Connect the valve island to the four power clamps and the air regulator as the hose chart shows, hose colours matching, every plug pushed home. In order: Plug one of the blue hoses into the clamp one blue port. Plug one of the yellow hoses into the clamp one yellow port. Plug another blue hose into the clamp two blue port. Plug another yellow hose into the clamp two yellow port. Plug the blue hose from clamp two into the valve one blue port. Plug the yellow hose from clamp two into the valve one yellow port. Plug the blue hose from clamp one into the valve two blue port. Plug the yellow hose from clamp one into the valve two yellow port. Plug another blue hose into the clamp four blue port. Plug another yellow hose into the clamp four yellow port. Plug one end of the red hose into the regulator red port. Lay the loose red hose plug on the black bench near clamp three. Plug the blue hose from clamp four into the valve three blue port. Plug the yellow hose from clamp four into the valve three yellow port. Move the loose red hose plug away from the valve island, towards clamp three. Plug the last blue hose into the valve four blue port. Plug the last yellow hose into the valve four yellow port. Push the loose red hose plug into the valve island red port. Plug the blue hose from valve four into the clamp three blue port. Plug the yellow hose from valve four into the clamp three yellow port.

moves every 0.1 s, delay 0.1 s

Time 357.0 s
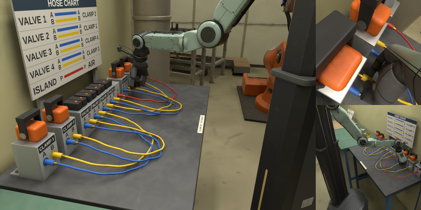C523 R469608546476591465517539591000t523542628i526568631m508554576r486552568e552532490

Rt505522488i504480487
R498499500t505523487i503478485
R502499499i504479486
R505499498
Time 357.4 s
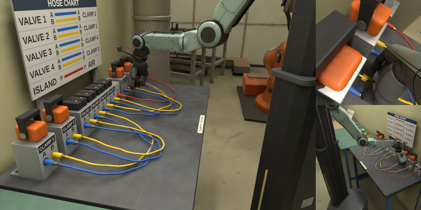C523 R469608546476591465517539591000t522542628i525568631m508554576r486552568e553533490

R508500498t505522488i504480487
R507500499t505518491i503483490m500500499r500501499
R504500500t504513494i502487493m500501498r500501498
Rt504510496i501490495
